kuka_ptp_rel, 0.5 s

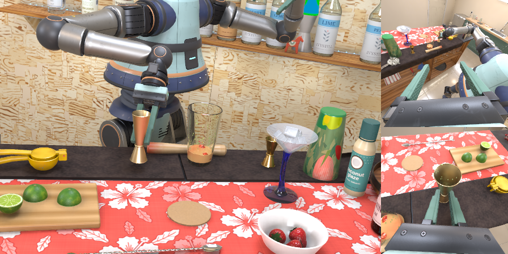R joints 99 92 -106 124 -140 89 97, 389 -538 82, 34 -64 -69, -89 -47 0, 21. L joints 71 39 -21 110 -60 88 5, 352 83 353, -5 -89 -45, -94 -11 32, 80. Torso joints 395. Camera 1097 -1381 576, -52 77 -38, 80 59 10

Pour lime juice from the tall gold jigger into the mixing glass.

R: PTP_REL {A1 -0.77, A2 0.00, A3 -0.53, A4 -0.40, A5 -0.70, A6 -1.02, A7 0.59}
R: GRIP(0.3)
